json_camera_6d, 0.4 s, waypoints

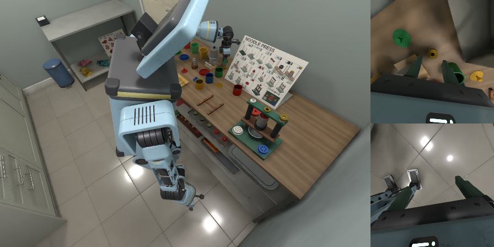R 36 549 1243, 8 59 80, 13 79 -60, 110. L 294 -465 1308, 8 60 80, -2 80 -60, 48. Base. Camera 1716, -8 -60 -80
{"right": {"position": [0.036, 0.549, 1.243], "rotation": [0.989, -0.149, 0.010, 0.125, 0.790, -0.600], "gripper": 0.110}, "left": {"position": [0.294, -0.465, 1.308], "rotation": [0.997, -0.029, -0.072, -0.020, 0.802, -0.596], "gripper": 0.048}, "base": [0.000, 0.000, 0.000]}

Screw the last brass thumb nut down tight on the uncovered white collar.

{"right": {"position": [0.036, 0.549, 1.243], "rotation": [0.989, -0.149, 0.010, 0.125, 0.791, -0.599], "gripper": 0.110}, "left": {"position": [0.299, -0.434, 1.347], "rotation": [0.997, -0.029, -0.073, -0.020, 0.802, -0.596], "gripper": 0.048}, "base": [0.000, 0.000, 0.000]}
